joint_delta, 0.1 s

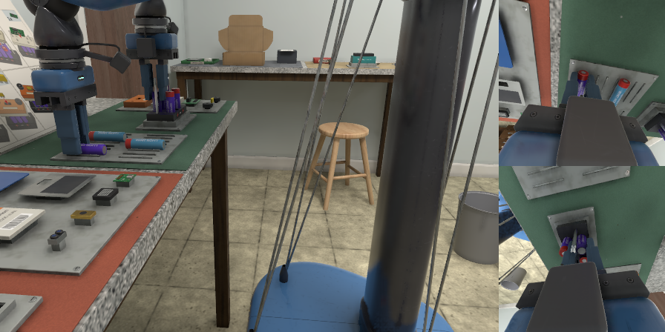R joints -33 13 73 1 -86 -57, 441 26 868, 0 1 -100, 100 1 0, 20. L joints 5 14 63 0 -77 -4, 502 251 821, 0 0 -100, 2 -100 0, 17. Torso joints 832. Base. Camera 156 806 1001, 10 -93 -35, -99 -11 0

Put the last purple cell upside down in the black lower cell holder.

R500494542500464501500 L498488545500467507495
